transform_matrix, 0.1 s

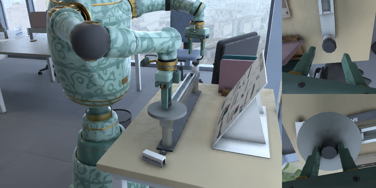R 402 -198 177, -1 -1 -100, -1 100 -1, 35. L 402 322 225, 0 0 -100, -95 31 0, 54. Base. Camera 644 -1009 559, -35 85 -38, 93 37 -4
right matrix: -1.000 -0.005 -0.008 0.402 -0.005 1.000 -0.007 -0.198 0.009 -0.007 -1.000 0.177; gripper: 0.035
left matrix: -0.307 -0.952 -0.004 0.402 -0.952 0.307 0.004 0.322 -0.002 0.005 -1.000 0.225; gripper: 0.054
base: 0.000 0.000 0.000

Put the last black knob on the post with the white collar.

right matrix: -1.000 -0.005 -0.009 0.402 -0.005 1.000 -0.007 -0.198 0.009 -0.007 -1.000 0.177; gripper: 0.000
left matrix: -0.301 -0.954 -0.005 0.403 -0.954 0.301 0.002 0.322 0.000 0.006 -1.000 0.225
